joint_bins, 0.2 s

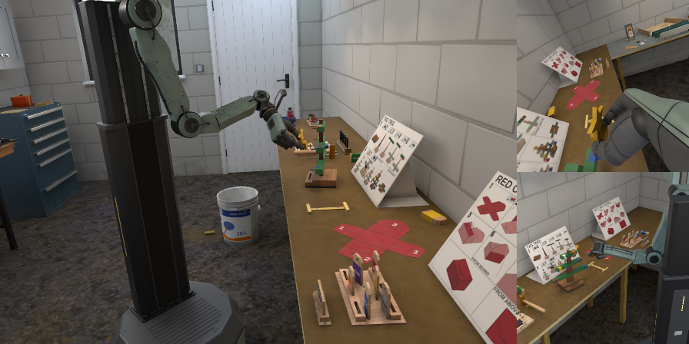R joints -80 11 94 -49 -97 153, 361 465 220, 57 52 -64, 48 -84 -26, 13, tips 20 33 148, 21 76 150, 8 54 76, -13 52 67. Torso joints 795. Base. Camera 1334 -640 601, -71 63 -32, 68 73 -6

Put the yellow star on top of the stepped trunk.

125 140 126 123 115 115 0 128 128 128 128 128 128 128 128 128 128 128 128 128 128 128 128
